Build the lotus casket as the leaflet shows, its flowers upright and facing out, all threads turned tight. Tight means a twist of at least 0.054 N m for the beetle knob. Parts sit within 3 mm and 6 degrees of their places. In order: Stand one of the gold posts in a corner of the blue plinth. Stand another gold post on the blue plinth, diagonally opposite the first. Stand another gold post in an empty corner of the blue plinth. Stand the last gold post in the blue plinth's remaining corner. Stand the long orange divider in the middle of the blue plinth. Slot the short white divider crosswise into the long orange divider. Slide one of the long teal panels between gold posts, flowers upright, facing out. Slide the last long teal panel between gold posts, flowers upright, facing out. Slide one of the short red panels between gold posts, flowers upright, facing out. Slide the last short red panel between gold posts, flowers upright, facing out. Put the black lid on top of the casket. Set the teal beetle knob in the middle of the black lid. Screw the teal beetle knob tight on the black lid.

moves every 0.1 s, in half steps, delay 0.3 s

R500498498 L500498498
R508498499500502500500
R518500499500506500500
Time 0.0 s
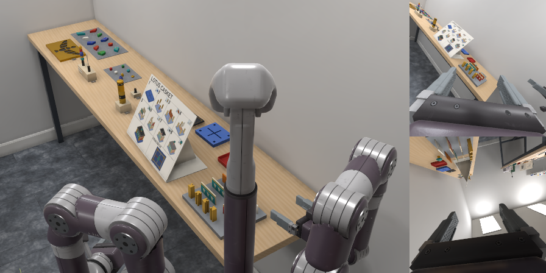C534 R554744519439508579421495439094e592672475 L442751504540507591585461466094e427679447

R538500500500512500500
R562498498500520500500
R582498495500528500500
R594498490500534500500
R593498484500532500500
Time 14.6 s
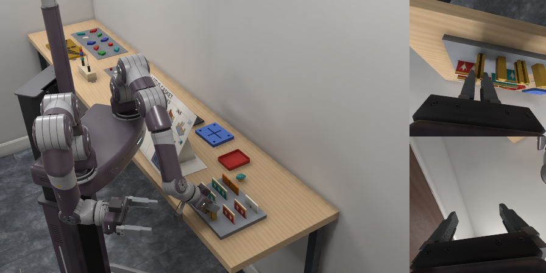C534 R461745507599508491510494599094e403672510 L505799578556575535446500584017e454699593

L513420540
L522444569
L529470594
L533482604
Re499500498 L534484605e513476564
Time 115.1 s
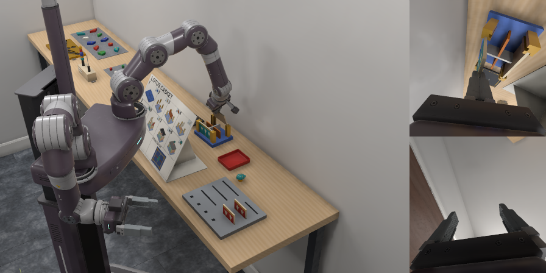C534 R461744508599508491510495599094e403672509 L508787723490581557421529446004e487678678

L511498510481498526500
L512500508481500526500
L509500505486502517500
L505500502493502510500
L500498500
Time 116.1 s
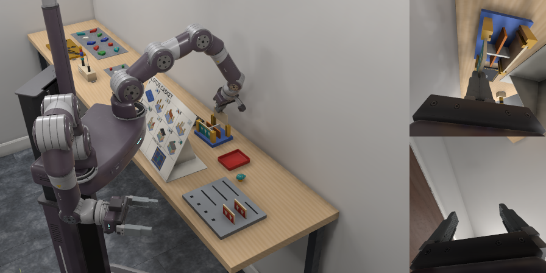C534 R461744508599508491510495599094e403672509 L511788726471585544417501444004e491683682

L501508502
L498512501
L498518501
L498524501
L497528499
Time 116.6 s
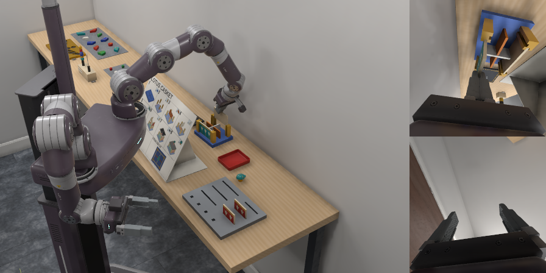C534 R461744508599508491510495599094e403672509 L511789726471585544417501444004e491684682

L497530499
L497530499
L497526499
L497518499
L498510501
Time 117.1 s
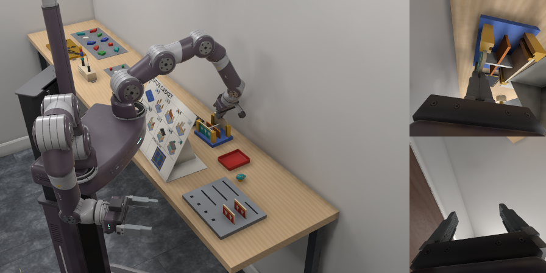C534 R461744508599508491510495599094e403672509 L511797726470585544418500443004e493690683

L498506501
hold
hold
hold
L498502501500500500516
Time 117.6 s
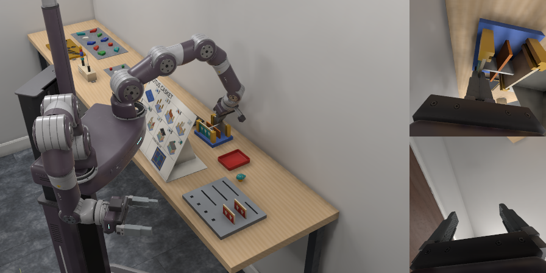C534 R461744508599508491510494599094e403672509 L511801726471585544417501444004e494693684

hold
hold
hold
L497494499
L498482496
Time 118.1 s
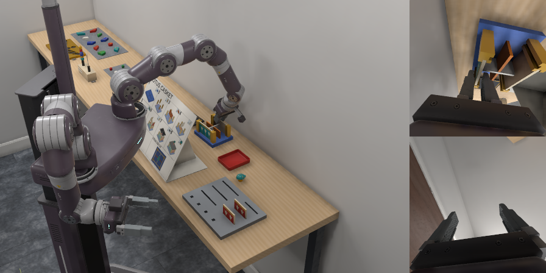C534 R461745508599508491510495599094e403672509 L511801726471585544417501444020e494694684

L501468493
L504456481500506500500
L507450466500512500500
L506466445498522501500
L509486426498532501500
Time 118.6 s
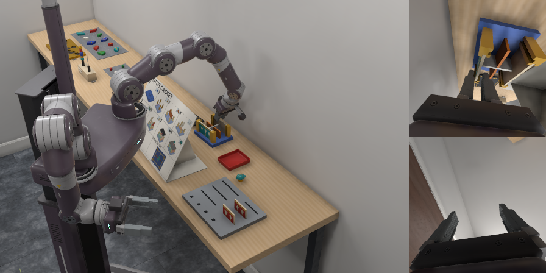C534 R461744508599508491510495599094e403672509 L511797725471585544417501444020e494691683

L510498419500536500500
L512500418500536500500
L512500418498536501500
L511498416498538501500
L511498416500538500500
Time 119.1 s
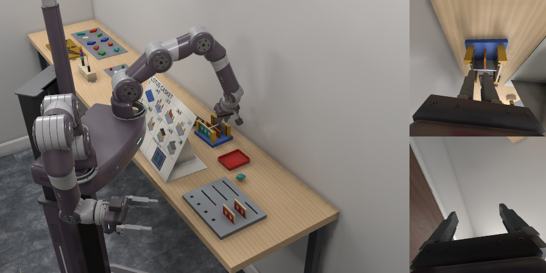C534 R461745508599508491510494599094e403672509 L515791707484585550405501468020e493681671

L511500416498536501500
L513500416498536501500
L514500417497536499500
L514500417497536499500
L512500418498536501500
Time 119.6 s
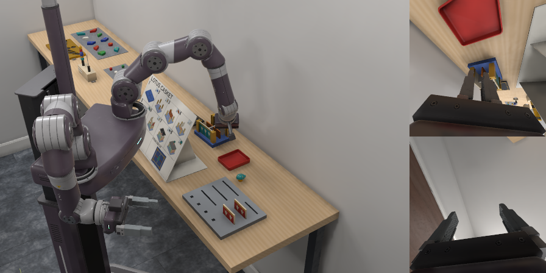C534 R461745507599508491510494599094e403672509 L519791684501585553400500502020e493678654

L511500416500538500500
L512500418500536500500
L510500423498536501500
L510498428498536501500
L508498431497538499500
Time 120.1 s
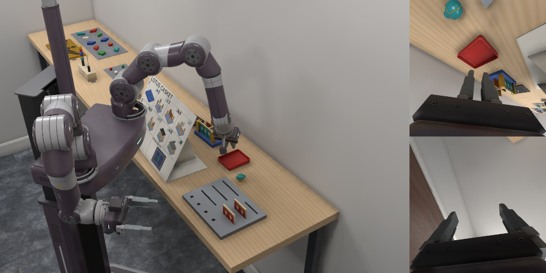C534 R461745507599508491510494599094e403672509 L522791660520585549407500537020e490676638

L507500433497538499500
L504500439498536501500
L504498441498536501500
L502498446498536501500
L500500452498536501500
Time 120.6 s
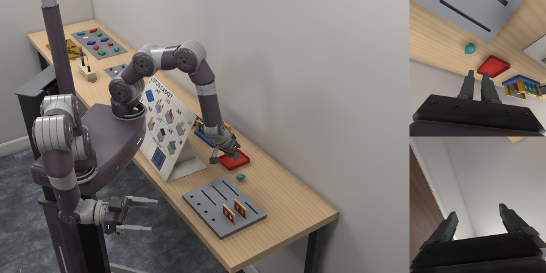C534 R461745507599508491510494599094e403672509 L525791640535585539425500567020e485676626

L499500454500538500500
L498498457500538500500
L496498462498536501500
L494500468498536501500
L494500468498536501500
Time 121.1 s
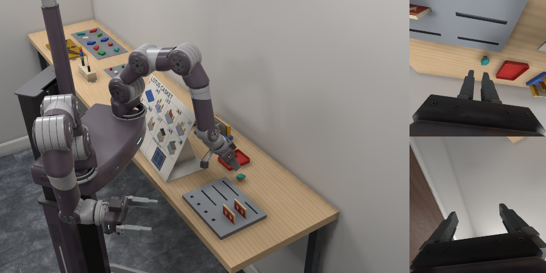C534 R461745507599508491510494599094e403672509 L526791625546586525453500588020e481676621

L494498468498536501500
L492498468498536501500
L492498468500538500500
L492498468500538500500
L492498466498536501500
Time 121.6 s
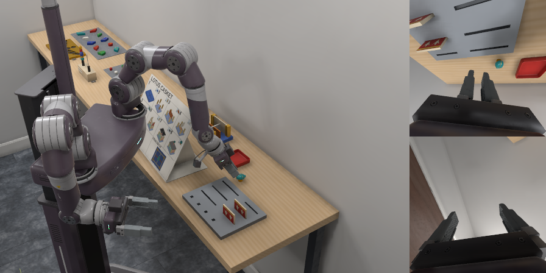C534 R461745507599508491510494599094e403672509 L524791615550586507486500599020e478675621

L492500466498536501500
L492498468498538501500
L492498468498538501500
L491498469500536500500
L490498467500536500500
